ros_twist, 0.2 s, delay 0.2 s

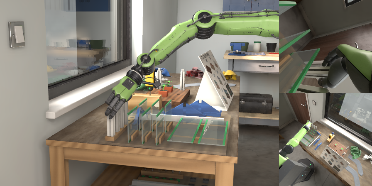R 356 -815 111, -4 -57 -82, 100 -7 0, 34, tips 15 22 125, 24 71 126, 6 71 125, -10 41 66. Base. Camera 1666 -452 451, -96 -19 -19, -20 98 0

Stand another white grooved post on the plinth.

twist: {linear: {x: 0.000, y: 0.000, z: 0.000}, angular: {x: 0.00, y: 0.00, z: 0.00}}
gripper: {position: 0.020}
thumb: {thumb_x: 0.000, thumb_y: 0.010, thumb_z: 0.000}
index: {index_x: 0.000, index_y: -0.013, index_z: 0.000}
middle: {middle_x: 0.000, middle_y: -0.011, middle_z: 0.000}
ring: {ring_x: 0.000, ring_y: 0.000, ring_z: 0.000}
cmd_vel: {linear: {x: 0.000, y: 0.000}, angular: {z: 0.00}}
